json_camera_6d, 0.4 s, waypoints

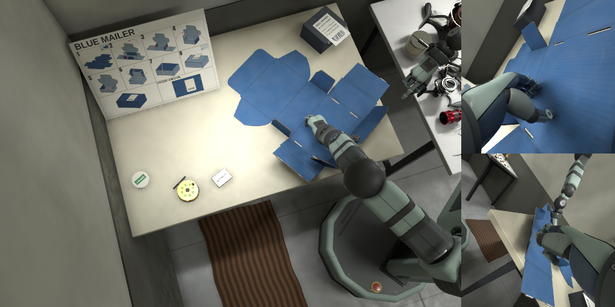R 597 -216 1309, -22 46 86, -75 48 -45, 0, tips 31 68 79, 24 96 101, 4 34 60, -8 31 62. L 294 -79 1352, 0 28 96, 29 92 -27, 46, tips 12 -10 104, 18 -71 105, 3 -67 105, -10 -68 102. Base. Camera 1291, -1 -28 -96
{"right": {"position": [0.597, -0.216, 1.309], "rotation": [0.622, 0.745, -0.241, -0.752, 0.482, -0.449], "gripper": 0.000, "thumb": [0.031, 0.068, 0.079], "index": [0.024, 0.096, 0.101], "middle": [0.004, 0.034, 0.060], "ring": [-0.008, 0.031, 0.062]}, "left": {"position": [0.294, -0.079, 1.352], "rotation": [0.956, -0.282, 0.079, 0.293, 0.917, -0.271], "gripper": 0.046, "thumb": [0.012, -0.010, 0.104], "index": [0.018, -0.071, 0.105], "middle": [0.003, -0.067, 0.105], "ring": [-0.010, -0.068, 0.102]}, "base": [0.000, 0.000, 0.000]}

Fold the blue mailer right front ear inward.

{"right": {"position": [0.595, -0.216, 1.317], "rotation": [0.628, 0.742, -0.233, -0.743, 0.485, -0.460], "gripper": 0.000, "thumb": [0.028, 0.066, 0.080], "index": [0.024, 0.092, 0.102], "middle": [0.005, 0.034, 0.053], "ring": [-0.009, 0.032, 0.050]}, "left": {"position": [0.295, -0.072, 1.363], "rotation": [0.957, -0.280, 0.080, 0.291, 0.916, -0.277], "gripper": 0.031, "thumb": [0.013, -0.016, 0.104], "index": [0.018, -0.070, 0.106], "middle": [0.003, -0.068, 0.106], "ring": [-0.010, -0.068, 0.102]}, "base": [0.000, 0.000, 0.000]}
